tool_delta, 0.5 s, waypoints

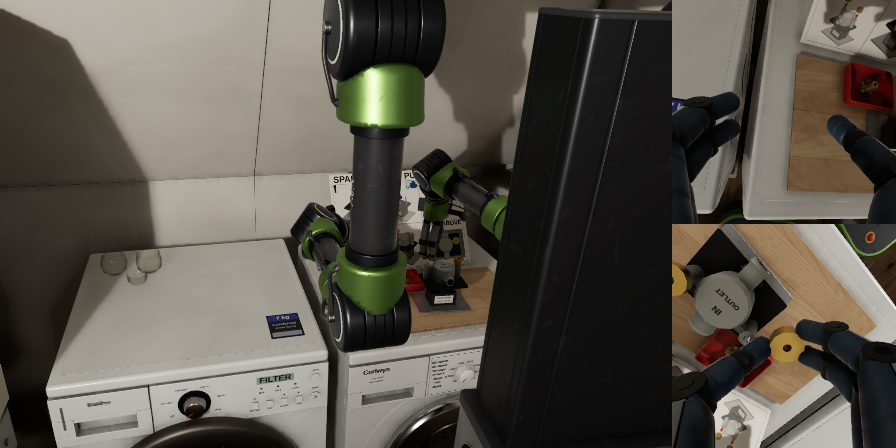R 257 597 1220, -2 100 -6, -45 -7 -89, 18, tips 0 -18 144, 12 17 146, -12 17 146. L 29 589 1157, -4 74 67, 94 -19 27, 67, tips 0 43 145, 12 -41 146, -12 -42 147. Base. Camera 772, 1 40 92, 100 -3 0

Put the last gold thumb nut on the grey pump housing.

R483458495502502449485t500510496i500492498m500489496 L500500500500500500501i500499500m500499500 B500500500
